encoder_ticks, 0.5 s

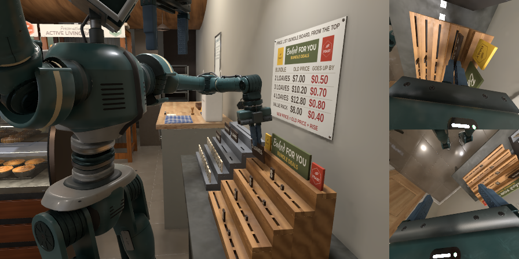R joints 144 29 -97 104 -39 98 -104, 301 -81 1343, 0 0 -100, 0 100 0, 110. L joints 70 76 -70 119 79 -87 -18, 408 341 1048, 15 2 -99, 85 50 14, 5. Torso joints 492. Base. Camera 571 -542 1288, -41 89 -22, 91 42 0
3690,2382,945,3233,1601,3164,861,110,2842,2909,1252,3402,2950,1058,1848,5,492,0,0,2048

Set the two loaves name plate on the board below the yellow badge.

3690,2382,945,3233,1601,3164,861,110,2828,2909,1244,3401,2937,1076,1849,0,492,0,0,2048
